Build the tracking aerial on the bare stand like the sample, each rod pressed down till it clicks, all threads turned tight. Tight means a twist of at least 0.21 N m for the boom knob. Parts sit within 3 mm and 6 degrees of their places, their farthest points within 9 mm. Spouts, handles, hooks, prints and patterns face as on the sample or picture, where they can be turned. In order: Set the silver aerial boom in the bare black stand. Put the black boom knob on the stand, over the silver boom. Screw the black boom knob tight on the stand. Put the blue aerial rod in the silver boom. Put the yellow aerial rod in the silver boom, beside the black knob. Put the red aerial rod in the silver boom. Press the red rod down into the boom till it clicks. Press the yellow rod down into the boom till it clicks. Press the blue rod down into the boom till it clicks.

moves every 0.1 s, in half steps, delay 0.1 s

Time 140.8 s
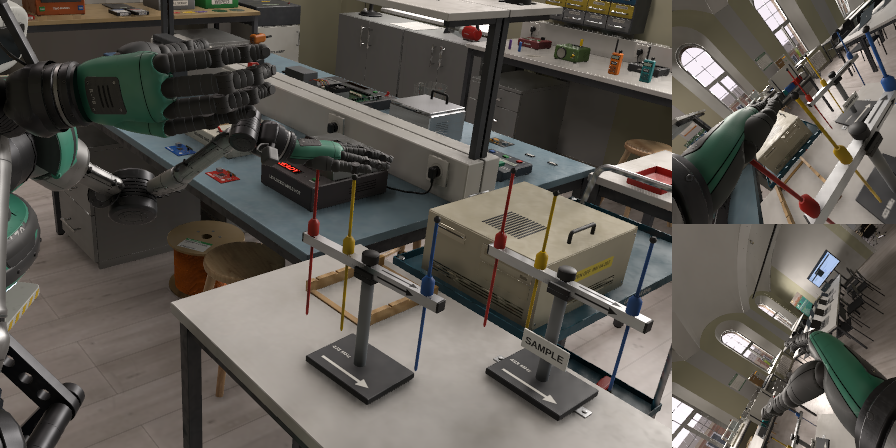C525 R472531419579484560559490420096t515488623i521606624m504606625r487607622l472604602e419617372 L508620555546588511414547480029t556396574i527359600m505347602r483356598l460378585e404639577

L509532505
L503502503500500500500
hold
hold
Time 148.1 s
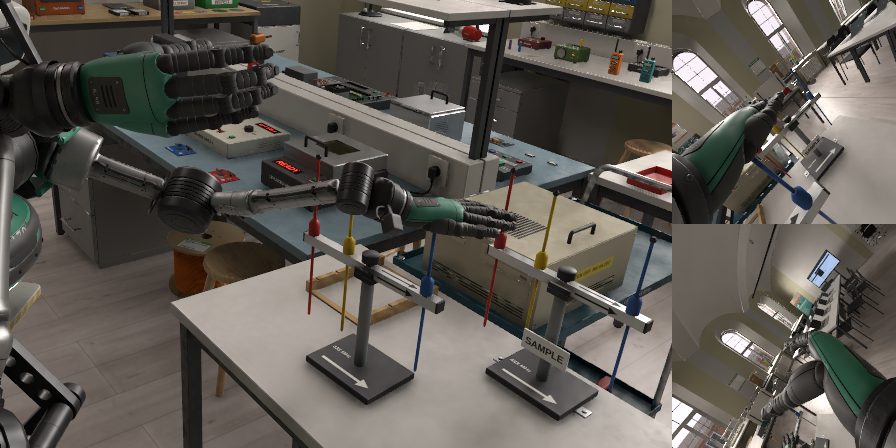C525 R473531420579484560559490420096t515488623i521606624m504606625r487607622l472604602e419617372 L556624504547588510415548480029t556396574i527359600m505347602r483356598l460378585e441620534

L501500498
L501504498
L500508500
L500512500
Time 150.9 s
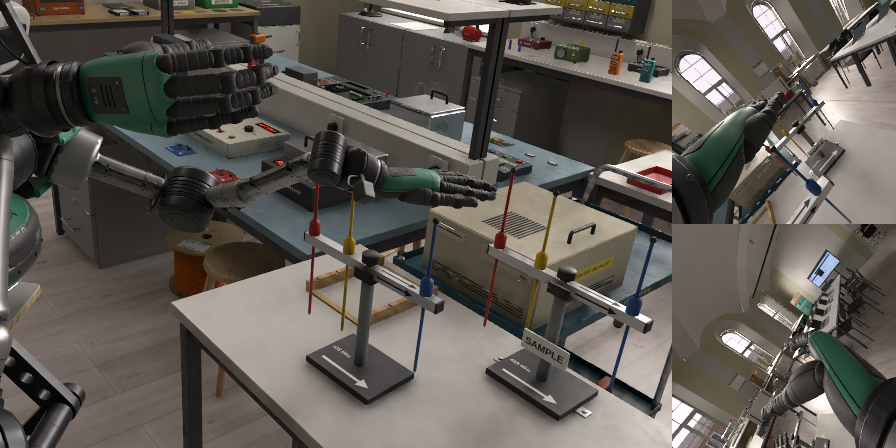C525 R473531420579484560559490420096t515488623i521606624m504606625r487607622l472604602e419617372 L540610500549587510416550479029t556396574i526359600m505347602r483356598l460378585e439623539

L400496478
L402500479
L408504478
L428510484
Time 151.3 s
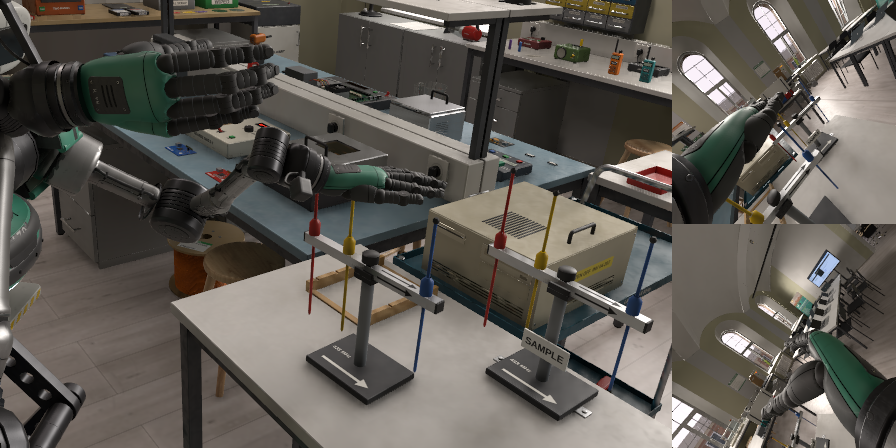C525 R473531420579484560559490420096t515488623i521606624m504606625r487607622l472604602e419617372 L519610495549587510416550479029t556396574i526359600m505347602r483356598l460378585e434631542

L449516490
L474514495
L492506498
hold
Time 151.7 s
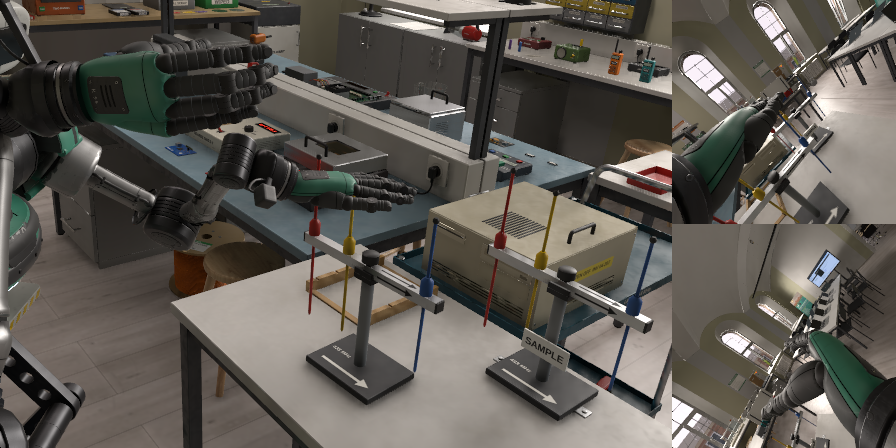C525 R473531420579484560559490420096t515488623i521606624m504606625r487607622l472604602e419617372 L513612494548587510416549479029t556396574i526358600m505347602r483356598l460378585e432634543

hold
hold
hold
hold
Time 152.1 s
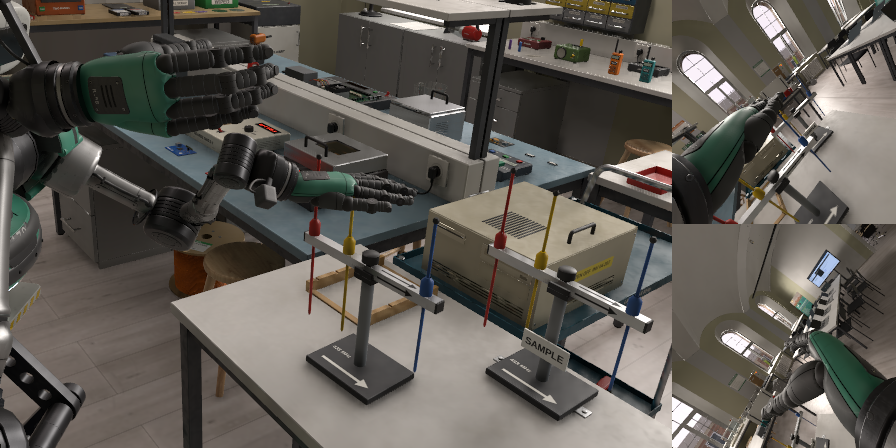C525 R473531420579484560559490420096t515488623i521606624m504606625r487607622l472604602e419617372 L513612494548587510415549479029t556396574i526358600m505347602r483356598l460378585e433634543

hold
hold
hold
hold
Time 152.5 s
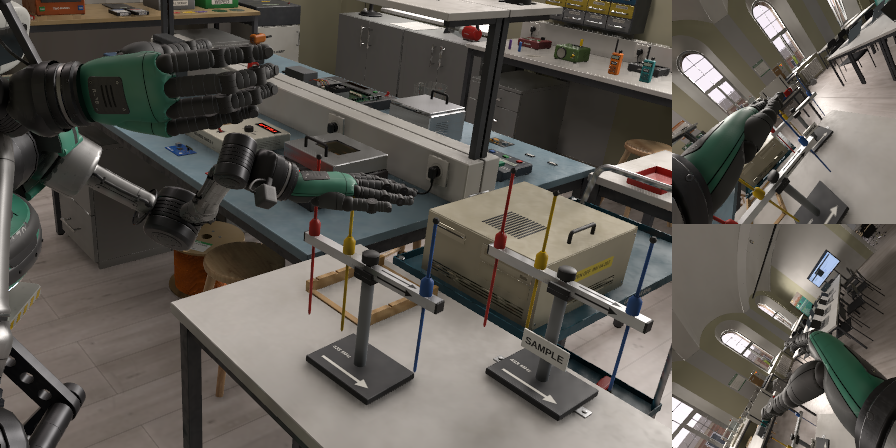C525 R473531420579484560559490420096t515488623i521606624m504606625r487607622l472604602e419617372 L513612494548587510415549479029t556396574i526358600m505347602r483356598l460378585e433634543

done
